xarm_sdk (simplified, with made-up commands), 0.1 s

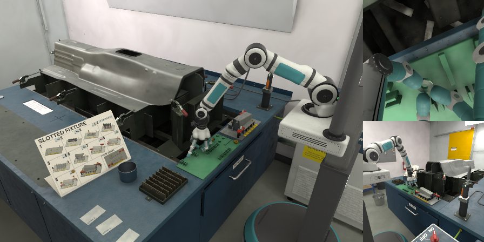R 583 228 25, 1 0 -100, -98 -21 -1, 16, tips 0 -15 132, 101 -33 139, 10 14 133, -9 13 132, -100 -33 140. Base. Camera -166 1357 996, 54 -68 -50, -78 -62 0
arm.set_servo_cartesian([582.5, 228.2, 25.4, -179.5, 0.0, -78.1])
arm.set_gripper_position(87)
arm.move_thumb(0.0, -15.5, 131.9)
arm.move_index(101.3, -32.8, 139.0)
arm.move_middle(10.1, 13.5, 132.6)
arm.move_ring(-9.5, 12.7, 132.1)
arm.move_little(-100.3, -32.7, 139.7)
base.move(0.0, 0.0, 0.0)

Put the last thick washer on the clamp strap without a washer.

arm.set_servo_cartesian([582.5, 228.3, 29.2, -179.6, 0.0, -78.1])
arm.set_gripper_position(69)
arm.move_thumb(0.0, -13.7, 131.2)
arm.move_index(104.4, -33.8, 136.3)
arm.move_middle(8.4, 10.9, 130.1)
arm.move_ring(-8.7, 12.2, 130.9)
arm.move_little(-106.3, -34.7, 135.7)
base.move(-0.1, 0.0, 0.0)
